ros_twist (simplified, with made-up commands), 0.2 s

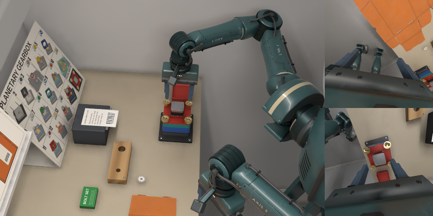R 206 -534 161, 2 1 -100, 79 -62 0, 64. L 410 -73 247, 0 0 -100, 0 -100 0, 110. Base. Camera 877 372 1268, -39 -58 -72, -84 54 2

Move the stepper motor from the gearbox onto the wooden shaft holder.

right_twist: {linear: {x: 0.002, y: -0.001, z: 0.001}, angular: {x: -0.01, y: 0.04, z: 0.02}}
right_gripper: {position: 0.064}
left_twist: {linear: {x: 0.000, y: 0.000, z: 0.000}, angular: {x: 0.00, y: 0.00, z: 0.00}}
left_gripper: {position: 0.110}
cmd_vel: {linear: {x: 0.000, y: 0.000}, angular: {z: 0.00}}
